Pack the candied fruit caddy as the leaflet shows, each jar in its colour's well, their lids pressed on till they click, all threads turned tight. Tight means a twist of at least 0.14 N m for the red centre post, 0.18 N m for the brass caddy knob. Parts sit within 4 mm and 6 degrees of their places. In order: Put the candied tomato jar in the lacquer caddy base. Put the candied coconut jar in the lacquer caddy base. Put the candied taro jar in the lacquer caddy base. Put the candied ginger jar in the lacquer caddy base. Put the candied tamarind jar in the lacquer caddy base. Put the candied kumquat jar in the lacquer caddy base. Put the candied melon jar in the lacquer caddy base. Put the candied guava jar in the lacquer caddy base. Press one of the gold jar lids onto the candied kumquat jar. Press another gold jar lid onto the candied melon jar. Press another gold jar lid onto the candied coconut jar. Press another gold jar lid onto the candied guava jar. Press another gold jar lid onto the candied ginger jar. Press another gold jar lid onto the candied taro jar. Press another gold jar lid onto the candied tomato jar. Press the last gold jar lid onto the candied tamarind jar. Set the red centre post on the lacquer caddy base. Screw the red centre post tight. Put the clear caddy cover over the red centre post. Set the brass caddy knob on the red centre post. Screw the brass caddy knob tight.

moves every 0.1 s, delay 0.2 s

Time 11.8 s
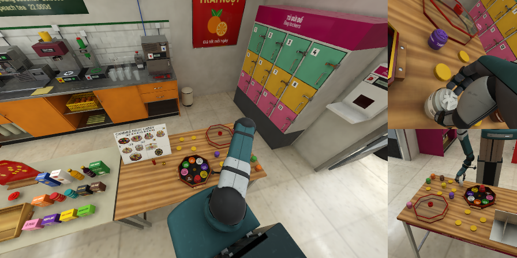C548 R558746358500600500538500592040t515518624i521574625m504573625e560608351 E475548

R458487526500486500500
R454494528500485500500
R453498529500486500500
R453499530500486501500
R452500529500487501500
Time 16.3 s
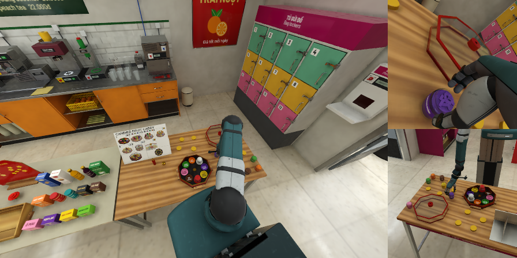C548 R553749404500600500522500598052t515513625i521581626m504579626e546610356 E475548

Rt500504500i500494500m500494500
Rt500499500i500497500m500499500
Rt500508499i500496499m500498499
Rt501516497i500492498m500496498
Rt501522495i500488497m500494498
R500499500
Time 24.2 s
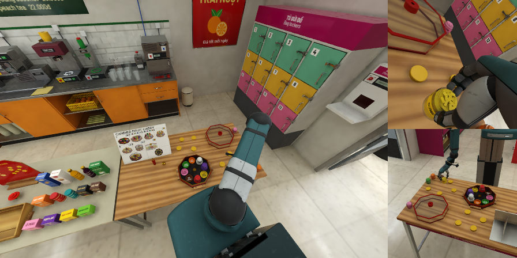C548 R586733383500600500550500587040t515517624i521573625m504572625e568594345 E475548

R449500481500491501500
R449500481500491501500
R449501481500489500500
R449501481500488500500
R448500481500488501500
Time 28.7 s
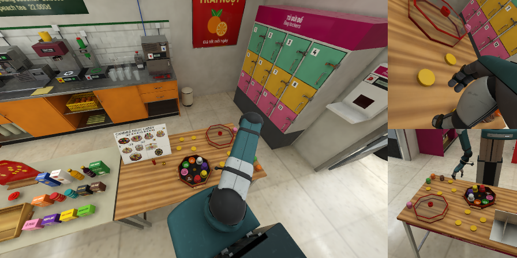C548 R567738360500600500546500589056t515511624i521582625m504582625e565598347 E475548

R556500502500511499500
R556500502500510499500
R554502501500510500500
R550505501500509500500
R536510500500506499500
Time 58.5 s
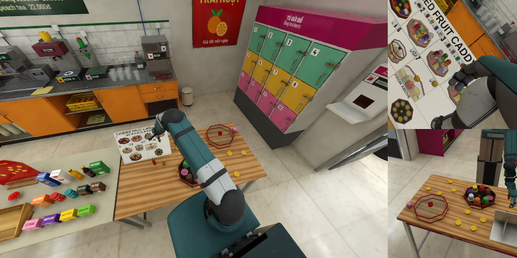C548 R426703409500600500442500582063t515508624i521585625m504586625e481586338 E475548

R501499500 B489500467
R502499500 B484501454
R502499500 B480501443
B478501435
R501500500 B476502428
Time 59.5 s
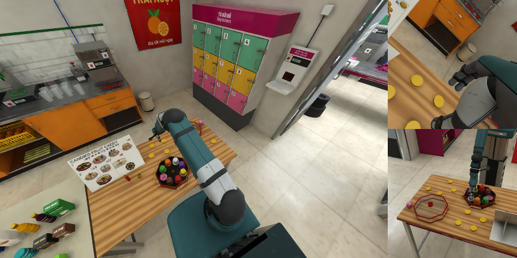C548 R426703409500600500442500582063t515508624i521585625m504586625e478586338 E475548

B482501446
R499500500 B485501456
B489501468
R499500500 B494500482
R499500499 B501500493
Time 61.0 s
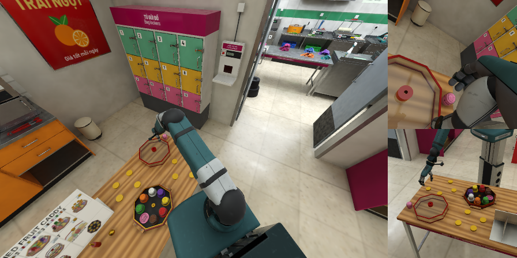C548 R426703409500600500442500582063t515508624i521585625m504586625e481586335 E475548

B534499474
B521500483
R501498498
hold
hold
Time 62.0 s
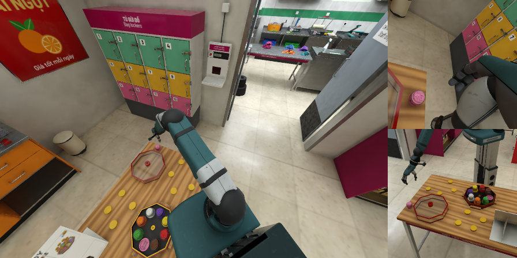C548 R426703409500600500442500582063t515508624i521585625m504586625e481586338 E475548

hold
hold
R500501500
R500505500e500505500
R500512500e500512500
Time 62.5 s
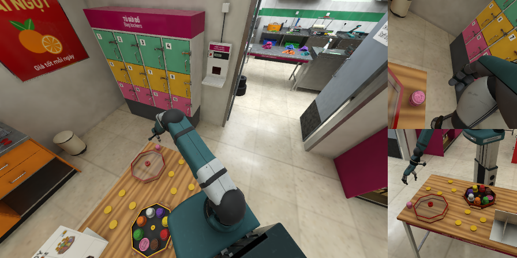C548 R426703409500600500442500582063t515508624i521585625m504586625e481586338 E475548

R500519500e500519500
R500525500e500524500
R500528500e499526501
R500523500e500522501
R500518500e500518500
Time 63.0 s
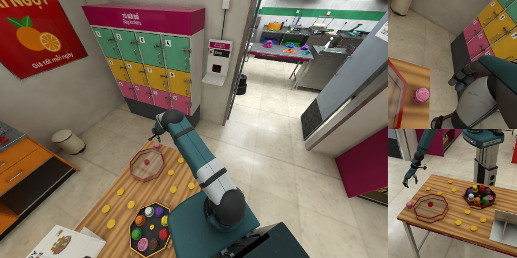C548 R426704409500600500442500582063t515508624i521585625m504586625e481586339 E475548

R501518500e500518500
R501518499e500518500
R500519500e500519500
R500518500e500519500
R500518500e500519500
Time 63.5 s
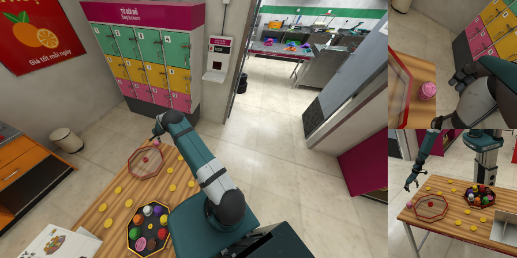C548 R426705409500600500442500582063t515508624i521585625m504586625e480587339 E475548

R500518500e500519500
R500516500e501517499
R500509500e501511499
hold
hold
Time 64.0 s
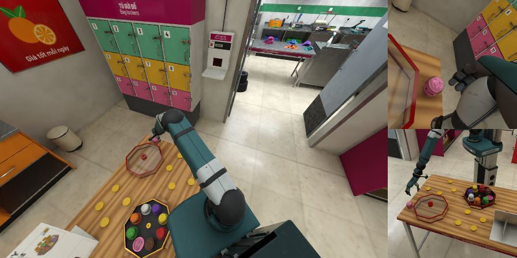C548 R426704409500600500442500582063t515508624i521585625m504586625e481586339 E475548

hold
hold
R500499500
R498493502
R493487506
R482490517500499500500
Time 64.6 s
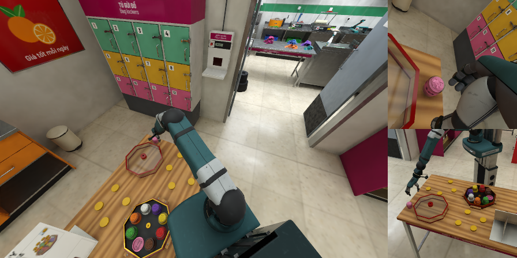C548 R426703409500600500442500582063t515508624i521585625m504586625e481586338 E475548

R473501526
R474520525500499500500
R482534517
R491534508
R497525502
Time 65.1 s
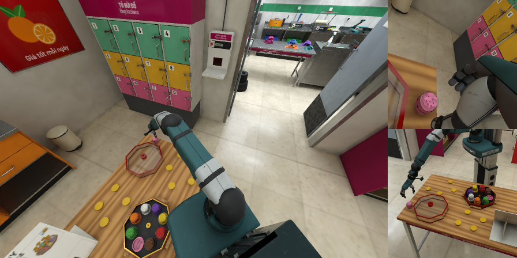C548 R416703418500600499441501581063t515508624i521585625m504586625e478597340 E475548

R500514500
R500505500
hold
hold
R499508502t500507500i500495500m501495500
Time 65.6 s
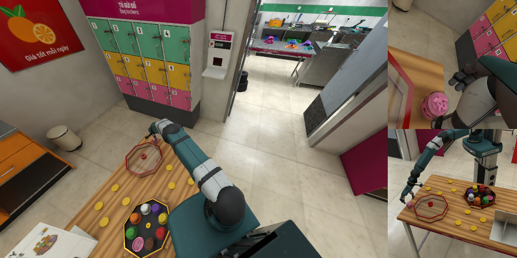C548 R414714420500600500441500581063t515508624i521585625m504586625e477610341 E475548

R499515504
R499518504t500506500i500495500m500495500
R499514502t500504500i500495500m500495500
R500509500t500504500i500495500m500495500
R500505500i500495500m500495500
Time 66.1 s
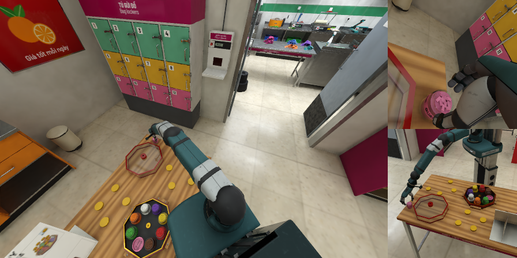C548 R414718421500600500441500581052t515514624i521581626m504581625e477616341 E475548

Rt500504500i500495500m500495500
Rt500499500i500499500m500495500
Rm500495500
Rt500507499i500495499m500498499
Rt501516497i500490498m500497498
Rt501522496i500487497m500495498
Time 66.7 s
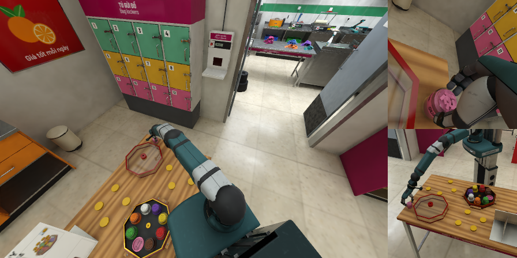C548 R413721422500600500441500581044t515515624i521575626m504573626e477619341 E475548

R500499500
R500497500i499487497m500494498
R500488500t502520496
R500477500
R500462499
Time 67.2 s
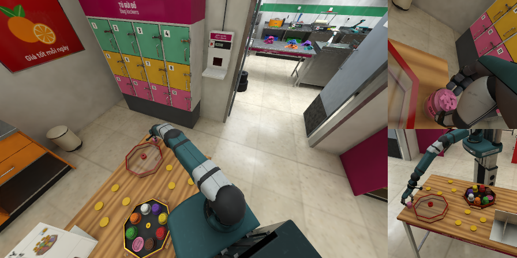C548 R413720421500600500441500581040t515518624i521574625m504573625e477619341 E475548

R501453495500499500500t502519496i499487498m500494499
R501456479500498499500
R503468462499497499500
R503482450499496500500
R503493444500495500500
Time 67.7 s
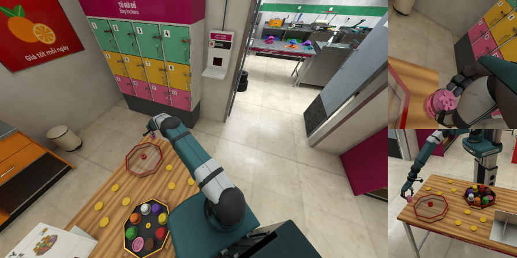C548 R414701415500600500439500580038t515519624i521573625m504572625e477598340 E475548

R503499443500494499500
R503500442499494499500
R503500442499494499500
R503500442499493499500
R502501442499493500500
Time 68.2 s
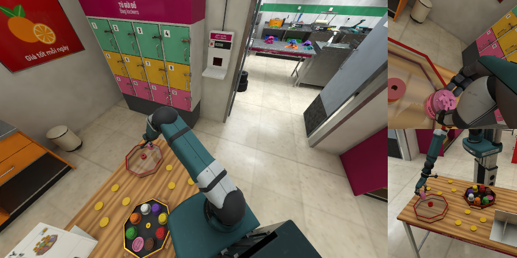C548 R416698387500600501432499573038t515519624i521573626m504572625e476577330 E475548

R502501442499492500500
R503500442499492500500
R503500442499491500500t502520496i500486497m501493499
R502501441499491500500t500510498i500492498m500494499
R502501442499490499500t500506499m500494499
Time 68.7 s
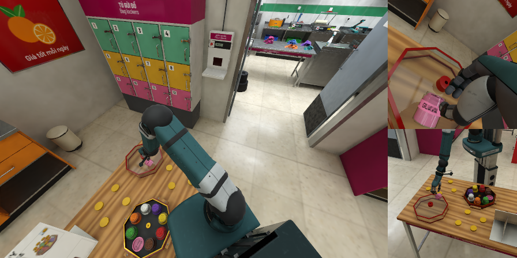C548 R419697357500600501422499563014t516535621i520561623m504567624e473566318 E475548

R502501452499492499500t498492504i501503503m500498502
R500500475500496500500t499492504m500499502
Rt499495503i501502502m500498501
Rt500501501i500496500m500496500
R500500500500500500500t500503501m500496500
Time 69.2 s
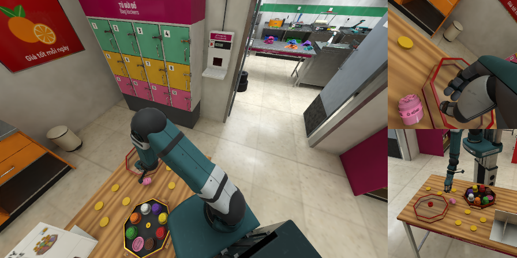C548 R420698336500600501415500553012t515534623i521561625m504562625e470562309 E475548

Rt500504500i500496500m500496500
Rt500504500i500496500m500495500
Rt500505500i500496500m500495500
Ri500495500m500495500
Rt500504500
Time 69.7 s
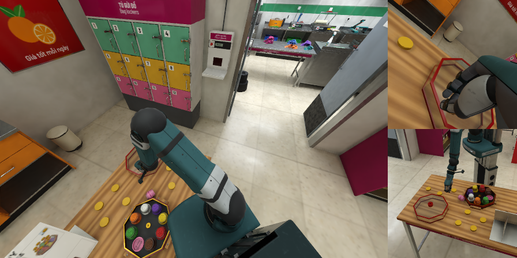C548 R420698335500600501415500553001t515538624i521555625m504555625e470562308 E475548

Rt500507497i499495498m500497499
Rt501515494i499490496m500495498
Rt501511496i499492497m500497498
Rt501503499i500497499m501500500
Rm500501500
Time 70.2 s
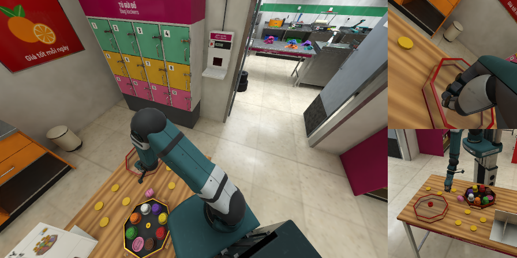C548 R420698336500600501415500553000t515543623i521551625m504549624e470562308 E475548

Rt500502499i500498499
hold
Rt500502499i500499500m500499500
Rt500493502i501511503m501496496
Rt500476504i500528504m502488479
Rt498463503i496540501m502489461
Rt501461499i494538496m501498460
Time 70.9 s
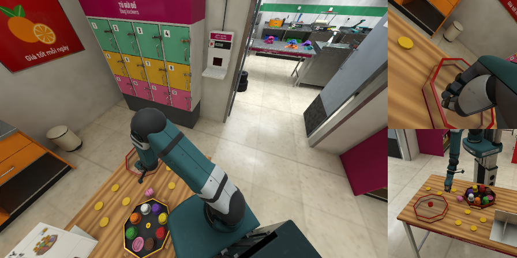C548 R420698336500600501415500553000t515541624i522555626m504549624e470562309 E475548

Rt501469496i495522496
Rt501480496i496514496
Ri498508497m500502497
Rm500502497
R500498500t500508501i500492501
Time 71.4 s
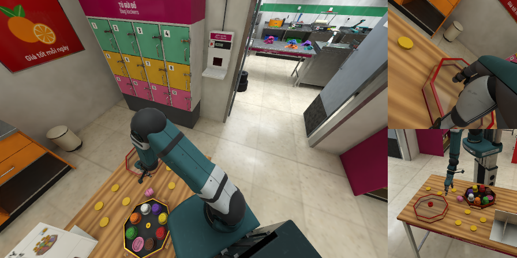C548 R420698336500600501415500553064t515492624i516601625m506542577e470562309 E475548

R501491497t500515501i500488500
R503486491499499500500t500515501
R506486475500496500500t500511500i500495498
R509493461500493499500t500505500i500498500
R510506455500492499500i500497500
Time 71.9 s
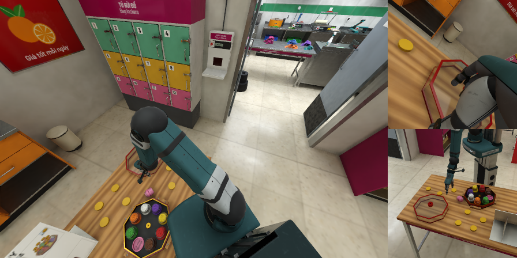C548 R420694334500600500415500552050t515502625i515590626m506544574e472559307 E475548

R509520458500492500500t500506500i500492500m500500499
R506534470500494500500t500502500i500497500m501500500
R503540482t500508500i500494500m500500499
R501535491499499500500t500499500i500501500m500500501
R501524496i500502500
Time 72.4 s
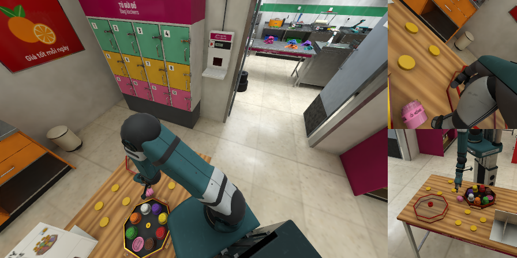C548 R425700315500600501409500541039t515510625i515583625m506544574e466561301 E475548

R500512499
hold
hold
R501500500
R502501503497506502500
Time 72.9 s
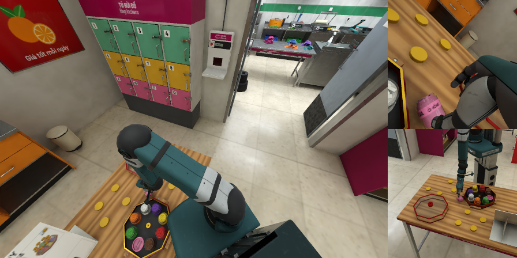C548 R425712313500600500408500540040t515509625i515585625m506544575e460571302 E475548

R503502506494512503500
R503503506492514504500
R503503505492514505500
R505503505493514506500
R506504504493514506500
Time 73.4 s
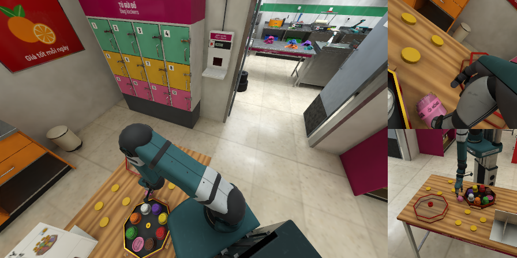C548 R426712314495599491416500554040t515509625i515585625m506544575e460572304 E475548

R505504504493514506500
R505504504493514507500
R506505503493513508500
R505506501494512507500
R501510499496507505500
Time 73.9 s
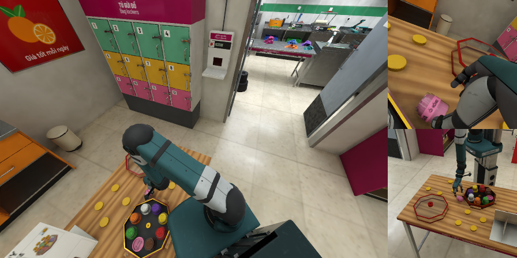C548 R428714316479596481433500574040t515509625i515585625m506544575e459576308 E475548

R498515498499502502500
R496517497500499500500
R495517496500498500500
R495515496
R497513497500499500500
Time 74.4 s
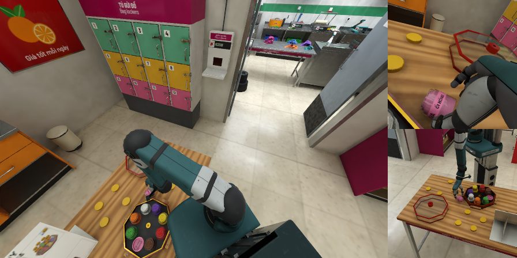C548 R428721315473594478438500579040t515509625i515585625m506544575e456584309 E475548

R498509498500499500500
R498506499
R499503499
hold
hold
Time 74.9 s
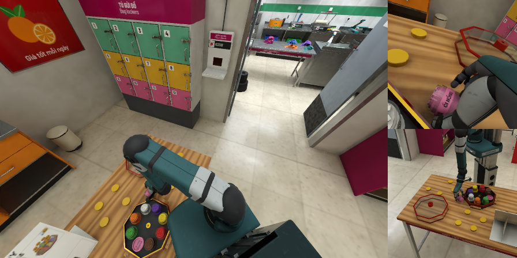C548 R426726313473594478437500578040t515509625i515585625m506544574e453590309 E475548

hold
Rt500511500i500488500
hold
Rt500511500i500489500
Rt500500499i500499499
Rt500509498i501492498m500500498
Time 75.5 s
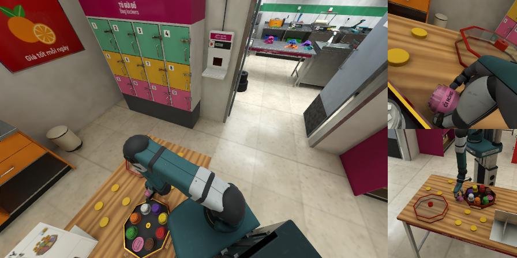C548 R426726313473594478437500578030t515515625i515576626m506544574e453590309 E475548

Rt501518496i502483496m500500497
Rt501523495i502480495m500500497
R500499500m500500497
R500492501t501524495i503477494m500500497
R501485503m500500497
R506480510500503500500m500500497
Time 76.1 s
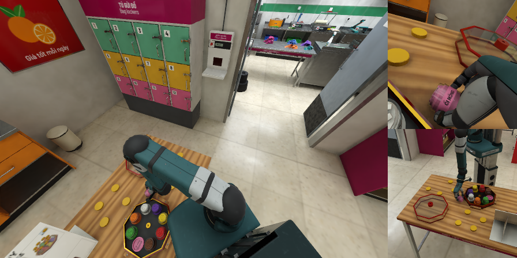C548 R426727313473594478437500578026t516517624i515574625m506544570e453591309 E475548

R511479520500506500500
R515486528500508500500m500500497
R517496532500509500500
R516509530500509500500m500500497
R514518526500507500500
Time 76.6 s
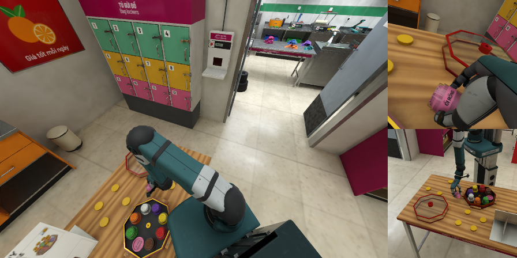C548 R430718321471594480443500582026t515517624i516573625m506544566e459582313 E475548

R509520516500504500500
R504517507500502500500
R502510503
hold
R501501501
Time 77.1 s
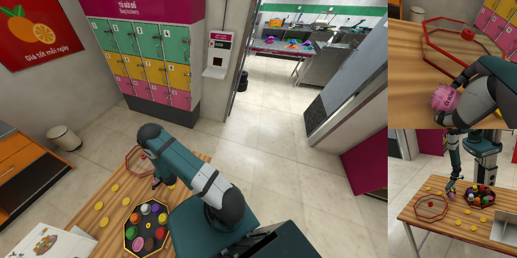C548 R435726331469594483452500588026t515517624i516573625m506544563e461590321 E475548

hold
Rt503521496i502479496m500501500
R500500500t502517497i501483497
Rt502514498i501486498
R500501500t501512499i501488498
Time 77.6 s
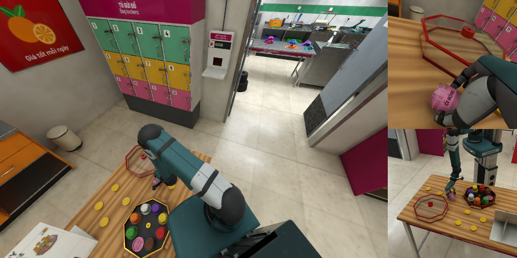C548 R435727332469594483452500588026t515517624i516574625m506544563e461591322 E475548

R500502500501499499500t501510499i501489498
R499502500503495496500t501509499i501490498
R499501499505490492500t500509499i501491499
R498501499506487491500t499508499i501492499
R498501499506486491500
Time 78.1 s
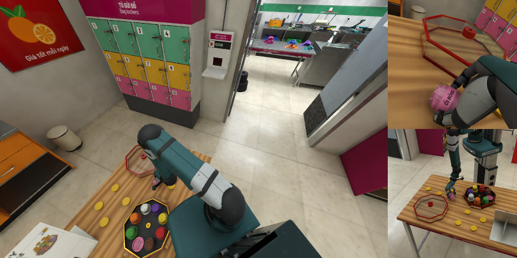C548 R435727332472595484450500586028t517517624i515574625m506545563e461590322 E475548

R498501499507486491500i501492499
R498501499507486492500t498507499
R498501499507486493500
R499501498507485493500i501493499
R499501498508485493500m500500501
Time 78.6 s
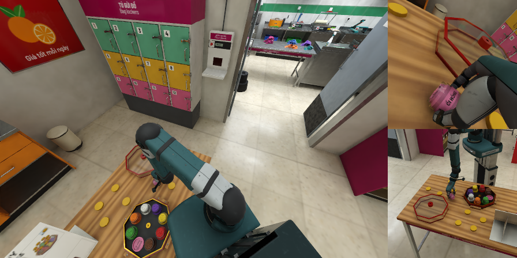C548 R435727332490599491430500572028t517517624i515574626m506545563e461587320 E475548

R499501498508485494500
R499500498508485495500
R499500498509485495500
R499501498509485495500
R499501498509486496500
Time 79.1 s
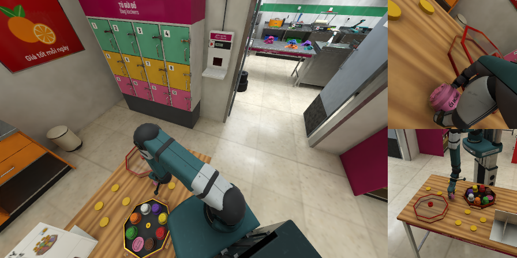C548 R435727331502600504414500551028t516517624i515574626m506545564e460586318 E475548

R500501498509486496500
R500501498510486497500
R500501498510486497500
R500501498511486497500
R500501498511486498500
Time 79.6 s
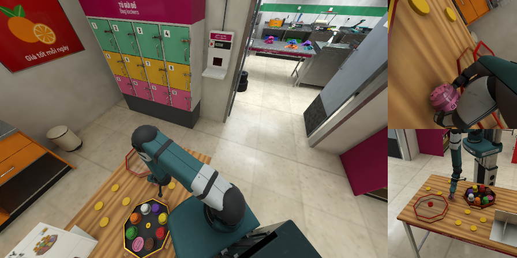C548 R435727331506597523404500526028t515517624i515574626m506545564e459587316 E475548

R501501498512487499500
R502501497513487500500
R501501497513487500500
R501502498514488500500
R501502498514488501500
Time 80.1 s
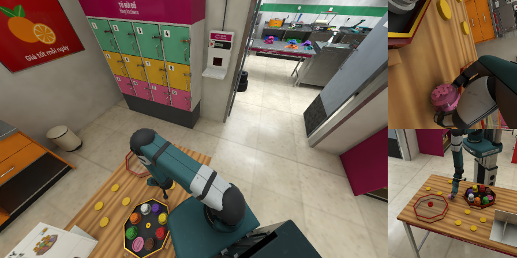C548 R435727331500590544400500501028t515517624i515574626m506545564e457590315 E475548

R502502498512491501500
R501501499509493501500
R501501499508494502500
R501501499508495502500
R501501500505497501500
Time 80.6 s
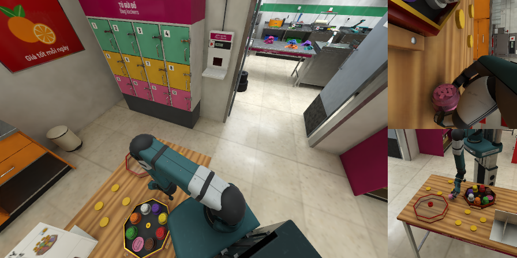C548 R435727330489578562402500482028t515517624i515574626m506545564e455597314 E475548

hold
hold
hold
R500499500t502512498i501487497m500499501
Rt502521496i502479495
R500499500t502524495i502476494
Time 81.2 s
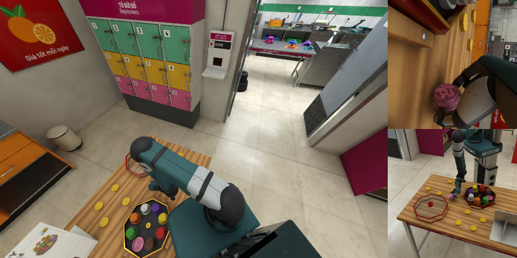C548 R435727330485573567403500478028t515517624i515574626m506545564e454600314 E475548

R500498500t502525495i503476494m500501499
R500494500
R501489500m500501498
R501488500
R500490500
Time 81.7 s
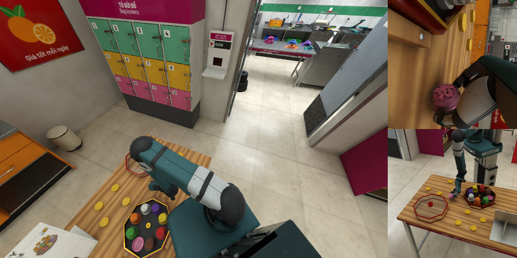C548 R435726330485573567403500478027t516517624i515573625m506545564e454598314 E475548

R499492501496502500500
R499494501493505499500
R500494502491506498500
R500494502491506498500
R499496501491507499500
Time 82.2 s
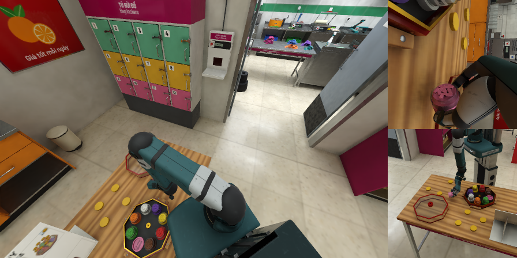C548 R435721330487576563402500481027t516517625i515573625m506545563e456592313 E475548

R499498501492507499500
R499499501492507499500
R499499502492507500500
R500499501493507500500
R500499501493507500500
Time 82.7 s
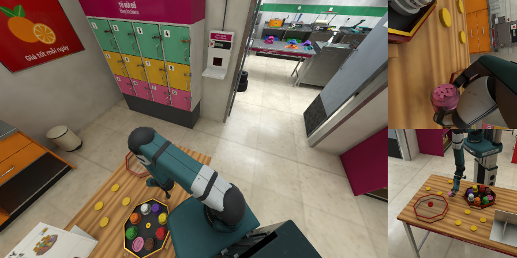C548 R435720330496586551400500493027t516517625i515573625m506545563e458585313 E475548

R499498501493507500500
R499499502492508500500
R500499502491510501500
R500499502489513501500
R500499502488515502500
